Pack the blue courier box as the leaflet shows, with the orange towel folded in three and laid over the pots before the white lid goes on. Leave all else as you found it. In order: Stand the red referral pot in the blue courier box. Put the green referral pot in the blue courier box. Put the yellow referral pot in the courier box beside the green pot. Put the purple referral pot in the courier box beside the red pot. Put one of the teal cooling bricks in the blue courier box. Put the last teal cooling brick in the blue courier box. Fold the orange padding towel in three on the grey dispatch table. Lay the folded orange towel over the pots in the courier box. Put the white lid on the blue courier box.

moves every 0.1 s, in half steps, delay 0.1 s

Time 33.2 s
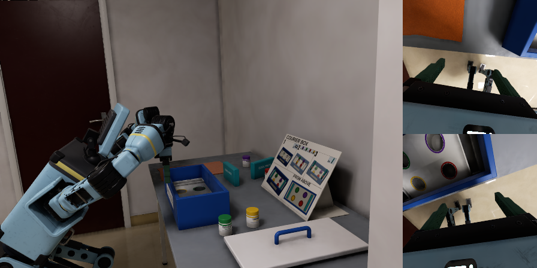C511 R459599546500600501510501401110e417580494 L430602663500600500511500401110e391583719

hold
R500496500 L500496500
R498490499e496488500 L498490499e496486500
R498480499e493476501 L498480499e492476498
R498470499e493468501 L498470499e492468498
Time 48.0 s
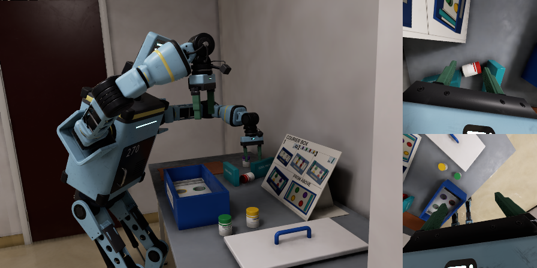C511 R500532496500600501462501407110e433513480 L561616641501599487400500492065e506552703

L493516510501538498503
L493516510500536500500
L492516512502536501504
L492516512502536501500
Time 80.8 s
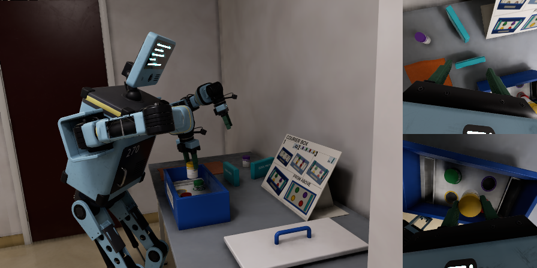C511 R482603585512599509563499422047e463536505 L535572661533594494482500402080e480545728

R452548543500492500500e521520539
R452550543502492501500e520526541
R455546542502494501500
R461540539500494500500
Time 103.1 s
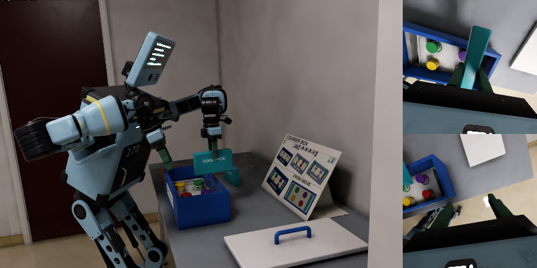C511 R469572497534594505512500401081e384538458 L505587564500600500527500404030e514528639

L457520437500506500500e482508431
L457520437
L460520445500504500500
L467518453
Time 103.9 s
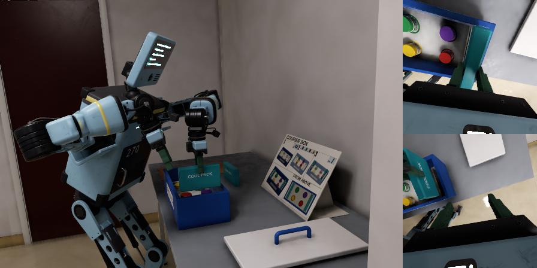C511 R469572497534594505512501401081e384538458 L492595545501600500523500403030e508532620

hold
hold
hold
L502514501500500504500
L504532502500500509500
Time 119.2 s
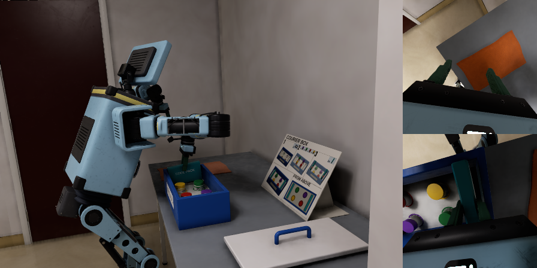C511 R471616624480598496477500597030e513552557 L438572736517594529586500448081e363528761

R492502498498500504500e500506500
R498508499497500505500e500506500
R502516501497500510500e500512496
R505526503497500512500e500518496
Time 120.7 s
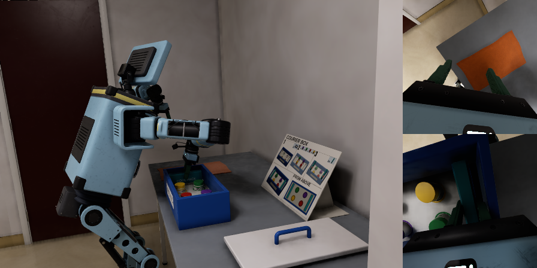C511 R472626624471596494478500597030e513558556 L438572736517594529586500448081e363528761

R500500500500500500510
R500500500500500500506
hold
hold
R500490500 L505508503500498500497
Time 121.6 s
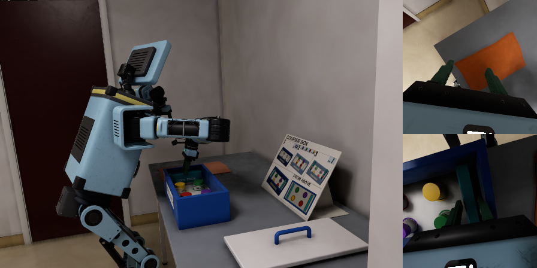C511 R473617625471596494479500598036e513553556 L444579737514595528589500455074e372530761

R519414547500522496500e505448527 L566572510489476504500
R523428553500526496503e503458535 L566574510489476504494
R521452553500530496500e502472532 L567574508488474501500
R521474548498532495500e501480534 L568572507487472500493
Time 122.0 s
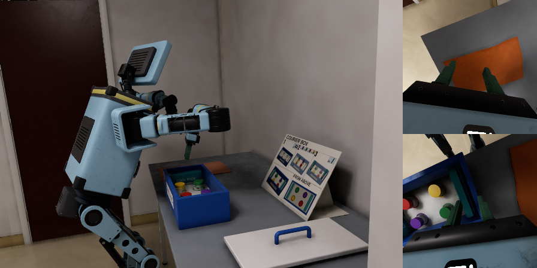C511 R477599636474597500500500600039e514544563 L460597739506598521597500474063e387534760

R518488540496534494500e501484530 L567572508487470500500
R517492537496534494504e500486527 L565572508486470502494
R518494540499534493500 L565572508487470500500
R519496543499534493500 L565568508489474499500
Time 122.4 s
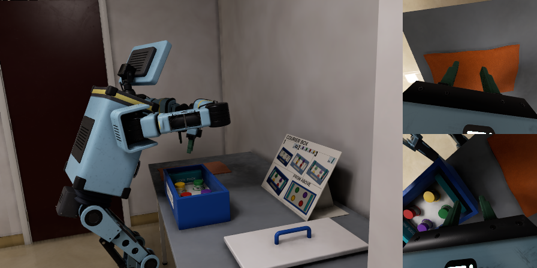C511 R481597644478598503522502598043e514541569 L473611740501599512600500494050e401542756

R520500545496536494500 L561566508489478499500
R522502546496536494504 L559560507490480497500e553536473
R522504546499534493500 L559558507493482496500
R520508545499534493500 L555552507493484496500
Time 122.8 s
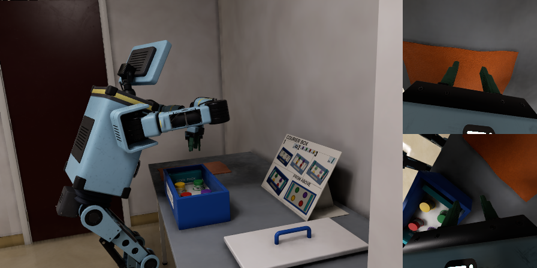C511 R486597655485599506550502587047e514539577 L487627742500600504599500512050e414551750

R520512545496536494500e494492544 L547546505494486499500
R520516545496536494503e493490541 L536534504496490498500
R522520546499534493500 L519518503499494497500
R521528548499534493500
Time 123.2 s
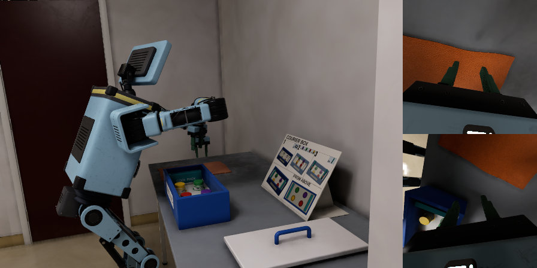C511 R490600664491599507569501572050e512538586 L495634743500600500598500520050e420557744

R522540555495532496500
R526550562495532497500
R526556560495530497500
R525560554495528496500
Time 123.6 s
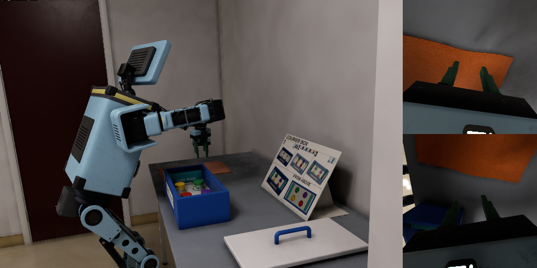C511 R495609676495600505585501553050e509544600 L495634743500600500598500520050e420557745

R521564553497526496500e478532558
R521566553497526496500e474534558
R522566551497526496500e470538557
R521562548497524496500
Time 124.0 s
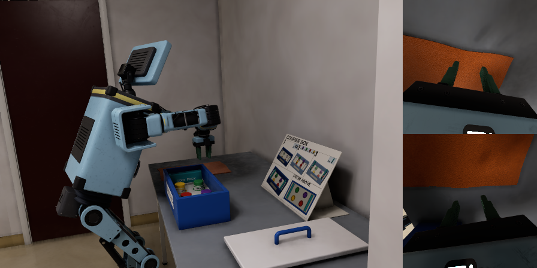C511 R500623687498600502594501535050e504552613 L495634743500600501598499520050e420557745

R517556542496522498500
R513544533496518498500
R507522517
hold
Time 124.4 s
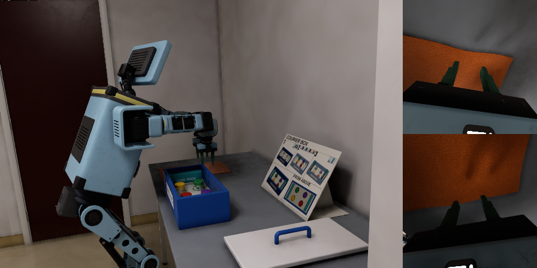C511 R503634695499600499598501520050e497559622 L495634743500600500598499520050e420557745

hold
hold
hold
R500520500 L494518499499498502500
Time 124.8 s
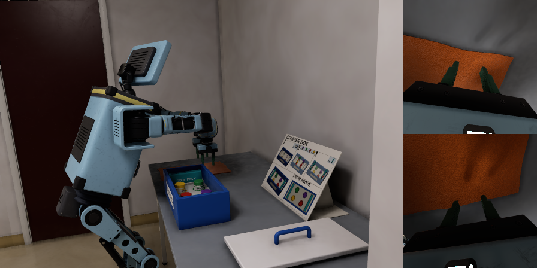C511 R504634695500600500598500520050e497559622 L495634743500600500598499520050e420557745

R500538500501496498500 L487536498
R500544500 L485544499500496500500
R502540501500498500500 L487540500500496500500
R500534500 L492534498
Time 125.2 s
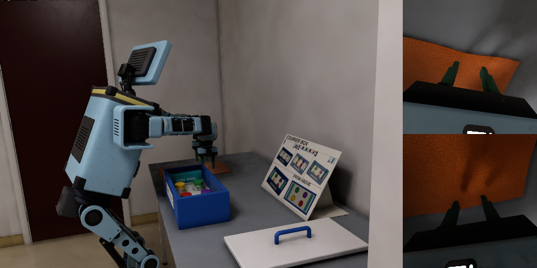C511 R504642695500600500597500522050e496564623 L492642742500600500597500523050e419562745

R500526500 L498526499
R500514500 L500516500
hold
L500500500
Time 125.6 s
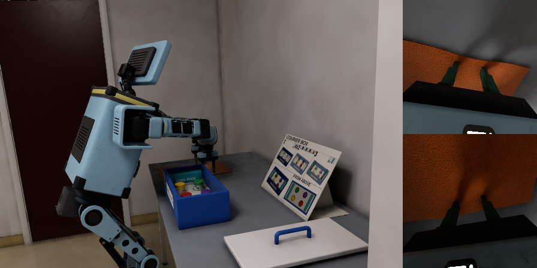C511 R504646695500600500597500522050e495566623 L492646742500600500597500523050e419564744

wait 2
R499502502
R499504502 L500502500
L500506500
R500504500 L500508500
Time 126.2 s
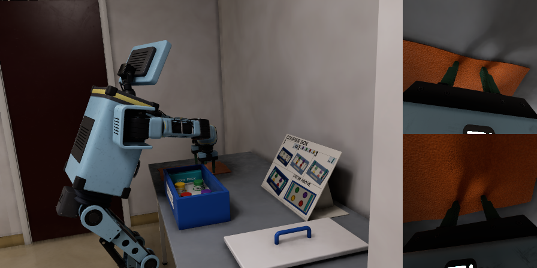C511 R504646695500600500597500522050e494566623 L492646742500600500597500523050e419564744

R500506500
L500508500
R497506501502498501490 L500508500500500500490
R496506500 L498506499
R494506499500500500490 L494508499500500500490
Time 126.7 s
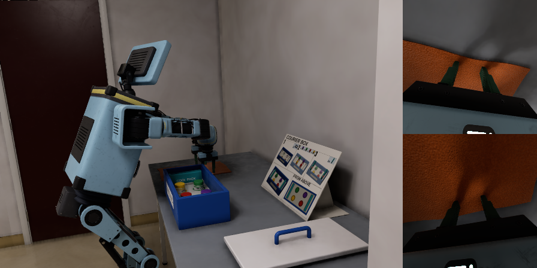C511 R504646695500600501597500523040e495567623 L492646742500600500597500523040e419564744

R496506498500500500490 L494508499497500501490
R494506499500500500490 L494506499499500502490
R496504498500500500490 L494508499500500500490
R495506497499500502490 L492508498500500500490
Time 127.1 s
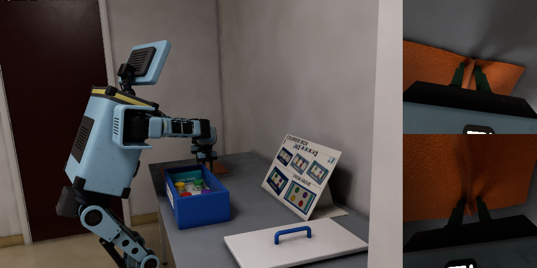C511 R502646695500600501597499523020e495566622 L491646742500600500597500523020e418564745

R496506498499500502490 L491506500499500502490
R495506497498500499490 L491508500499500502492
R495506497500500500494 L492508498499500502494
R495506497500500500495 L492508498
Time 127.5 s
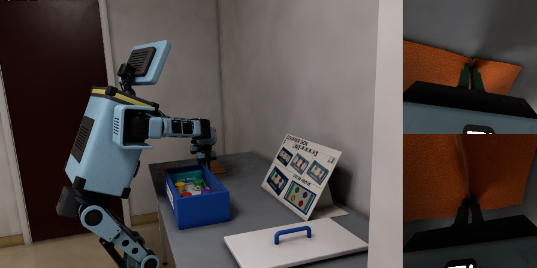C511 R502646695501600500597499523005e496566622 L490646742500600500597500523005e417564746

hold
hold
R498506499
L496508500500500500490
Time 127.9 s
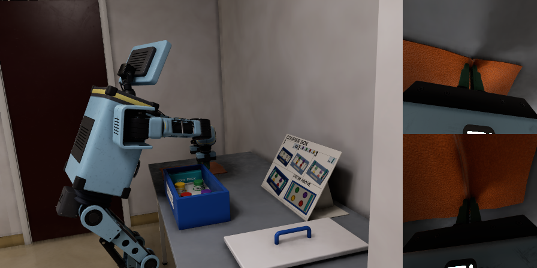C511 R501646695501600501597499523004e496566622 L489646742500600500597500523005e417564746

hold
L496508500499500502500
hold
hold
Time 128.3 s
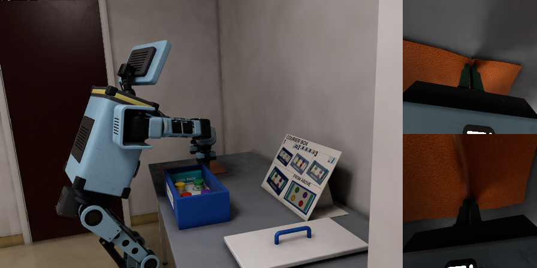C511 R501646695501600501597499523004e496566622 L489646742500600500597500522004e417564746

R483484494499500502500 L481484497
R465460490 L464462491
R451444487498502499500 L450444489501498498500
R439446483500502496500 L438444485500498496500
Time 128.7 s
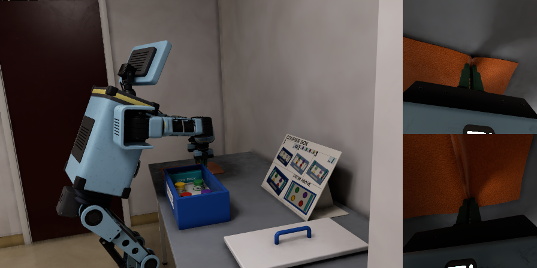C511 R493637693502600501597498522004e498561620 L481638740501600501597499523004e410559752

R433454483502500492500e509456495 L430452484502500492500
R427464482501500489500e501458503 L425462481502500487500
R423474480501500489500e495468511 L421474479502500487500
R419484478502500487500e490478515 L418486480502500487500
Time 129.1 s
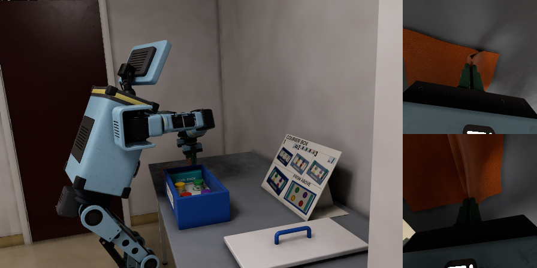C511 R477630689510599502597490522004e499553620 L465631736510599502597490523004e392553760

R419498478501500489500e484486523 L418498480503498490500
R418508480502500492500 L418506480503498490500e421496515
R420516481502500492500 L418518480502500492500
R423522480502500492500 L421522479502502492500
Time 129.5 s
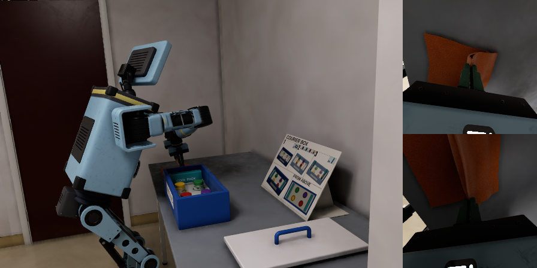C511 R461631685516599504596483522004e495551625 L449632732517599504596483523004e375553763

R431526482502500492500 L429526481502500492500
R440528486503500490500 L439528483500500491500
R444530486503500490500 L446530487503500490500
R446532487502498492500 L448532488503500490500
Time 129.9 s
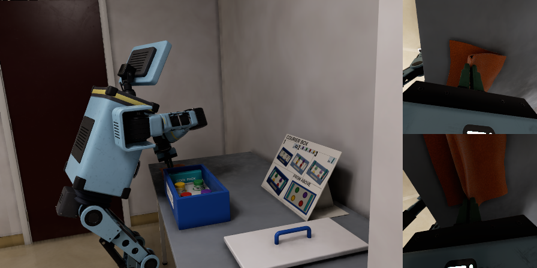C511 R448638682523597505595476522004e488555632 L435638729523597506595476522004e361557763

R452528490502500492500 L453530488502500492500
R458526490502500492510e472538517 L459526489502500492510
R476514495500500496505e487540505 L474514494501500494505
R492504498e500526496
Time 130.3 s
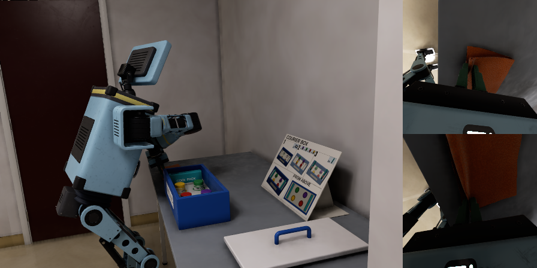C511 R439643680528596506593472522008e482562636 L426643727528596507593471522008e352559762

R500500500500500500497e502512496
hold
R500500500
R500500500500500500509 L500500500499500502508
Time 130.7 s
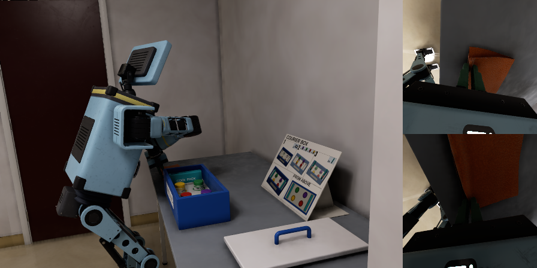C511 R439643680528596506593472522007e483564636 L427643727529596507593471522008e352559762

R500498500 L500498500
R498494499500500500513 L500496500500500500510
R496488498500500504500 L497490501500500504500
R496482498499502511504 L496482500499502511504
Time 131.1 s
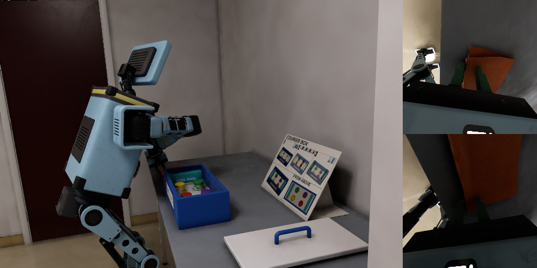C511 R438641680526596506594474521030e483563635 L426641727526596506594474522030e352558762

R502480496499510515500 L501478503498510513500
R508480493501520516504 L505480509497520514505
R513480491503526517500 L509480513499528515500e520480505
R515480492503530517503 L511480514499532515500
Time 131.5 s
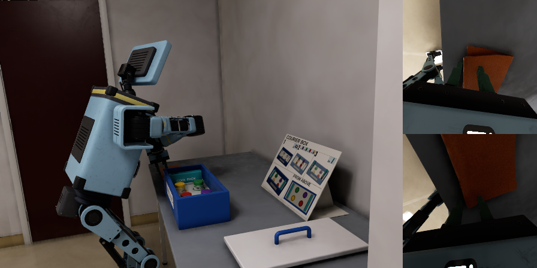C511 R440637679516599504598484509034e489563630 L427637729517599502598483510035e355555763

R515486496504534515500 L511486510499534511500
R512492499504536511500 L508492506499534506505
R506494501503536508500 L507494504501536503500
R506496501502534505505 L507496504500536500500
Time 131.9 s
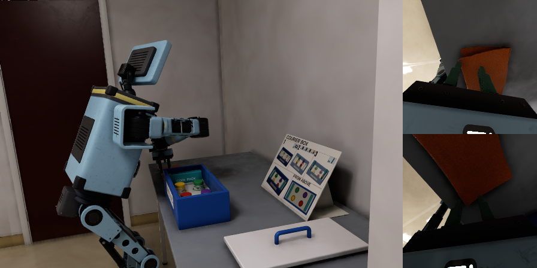C511 R442634678508600504598493483037e493565625 L429635730511599499598489484040e358553763

R508498502502534505500 L510498503500536500500
R510498503502536505500e510504489 L510496503500536500504
R511498501502536505500e510502489 L510496503498536499500e508492502
R510498503504536506505 L510498503498536499503e511492501
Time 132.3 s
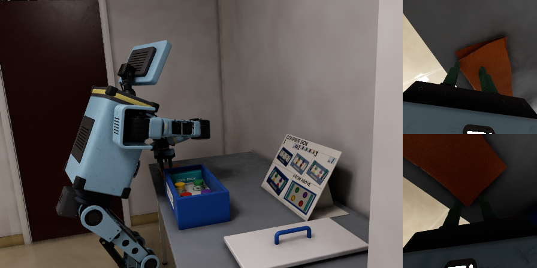C511 R445634678505600504589498454047e495567623 L431634731510599495588488455047e359553763

R508498502504536506500 L510498503500536500500e513492502
R510500503502536505500 L508500502500536500500
R510500503502536505500 L510500503500536500500
R509498504504536506504 L511500501500536500505
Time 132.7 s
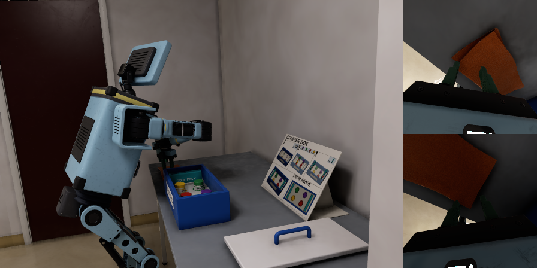C511 R447634679502600505575502434047e497569620 L433634731508599492575489435047e362552764

R510498503504536506500 L510500503500536500500
R510500503504536506503 L510498503500536500500
R510500503502536505500 L510498503500536500500
R509498504502536505500 L510498503500536500504
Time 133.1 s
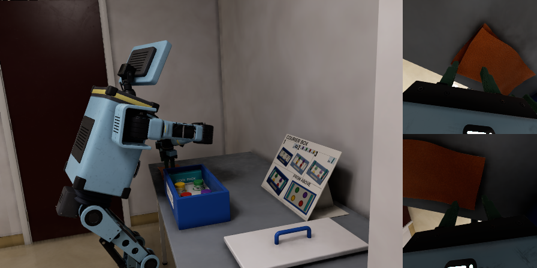C511 R449633679499600508554507416054e498572617 L435634732506599490554489417052e365552764

R509498504504536506500e506504487 L510500503498536499500
R510498503504534506504 L508500502498534499500
R510498503502532505500 L508500502500532500500
R507500504502530505500 L508500502500530500500
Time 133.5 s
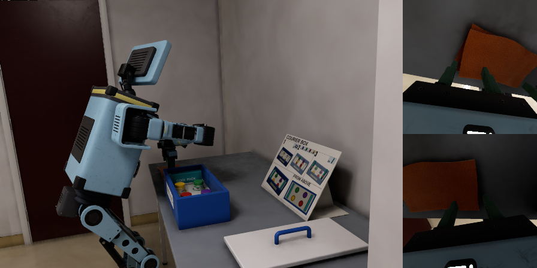C511 R451633680497599510530511405058e499573614 L437634732503599488531488406056e368551764

R505500503501518503500 L505498503500518500500e511490501
L502498501500506500503
L500500500
hold
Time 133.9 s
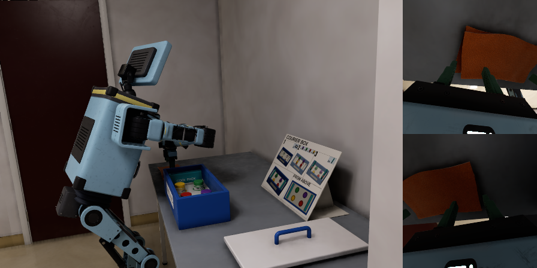C511 R451633680497599511522511403058e499575613 L438633732502599488523488403059e369550764

hold
L500500500
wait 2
R510520503502498501500 L507520504501496498500
R519538507502496501500 L513538506
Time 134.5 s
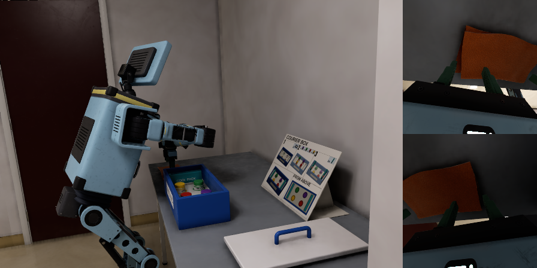C511 R453636681496599511523512404058e499575613 L439636733503599488524488404059e370551764

R520544505501496498500e497514492 L511544505500496500500
R513540504501496498500e495510496 L509538504
R505536503e495512497 L504534502501498498500
R500530500 L500528500
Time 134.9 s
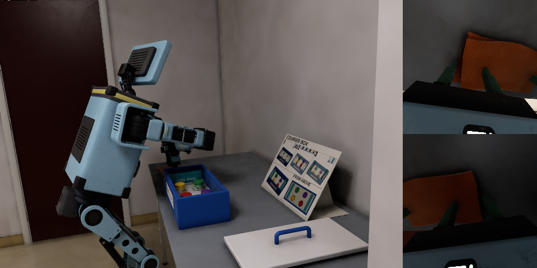C511 R455644682497599512526512404058e498578612 L440644733503599489526488404059e374554763

R500516500 L500516500
R500506500
L500500500500500500497
hold
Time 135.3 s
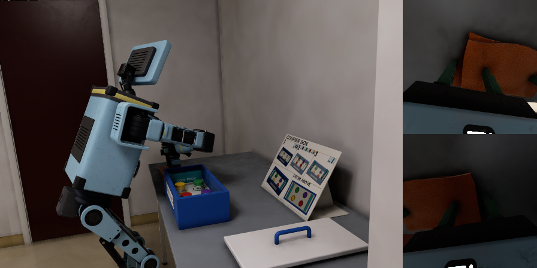C511 R455645682497599512526512404058e498579611 L440645733503599489526488404056e374555763

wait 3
R500502500 L499502502
R500504500 L500504500500500500503
R500506500 L500506500
hold
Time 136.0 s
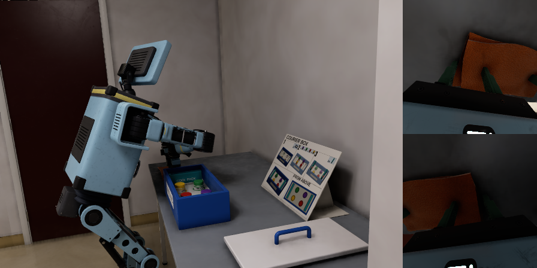C511 R455646682497599512526512404058e498580611 L440646733503599488526488404059e374555763

R500504500 L500506500500500500497
hold
R500506500500500500490 L500506500500500500490
R499504502 L501506498500500500490
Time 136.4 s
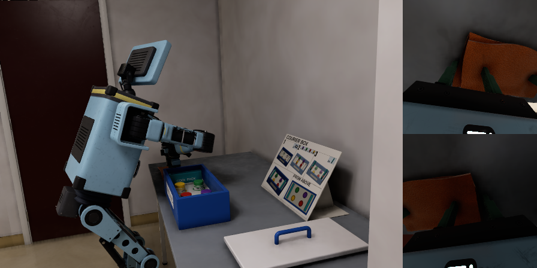C511 R455646682497599512526513404057e498580611 L440646733504599488526488404049e374555763

R499504502497500501490 L501504498502500501490
R498506504 L501506494502500501490
R500508504498500499490 L502506492500500500490
R499506506498500499500 L501506494500500500490
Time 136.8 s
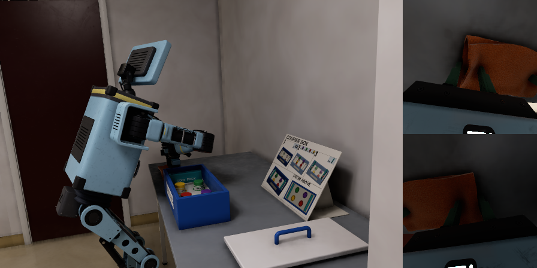C511 R455646684496599513526514404031e497580612 L441646732504599489526488404035e375555763

R498508504496500500490 L501506494500500500490
R499508506498500499490 L500506496502500501490
R501508503496500498490 L500506496501500503490
R500508504496500500490 L500508496501500503490
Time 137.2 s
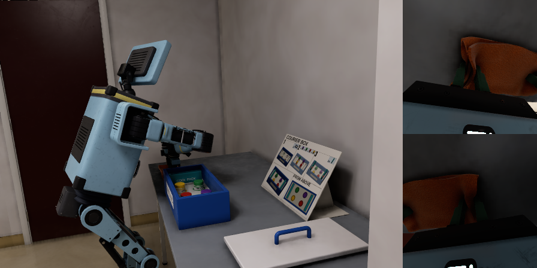C511 R454646685497599514526514404016e496580614 L441646730504599488526487404018e376555763

R499508502496500500493 L501508494502500501491
R500508504498500499493 L502508492502500501493
R501508503498502499495 L501506494502500501493
R500508500497502501495 L499508497500500500495
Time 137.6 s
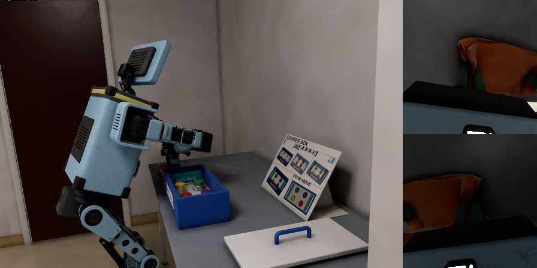C511 R454645686497599513526514404009e496580615 L442645729504599489525488404010e377555763

R500508500497500501495 L498508499499500502495
L498508499499498502495
hold
hold
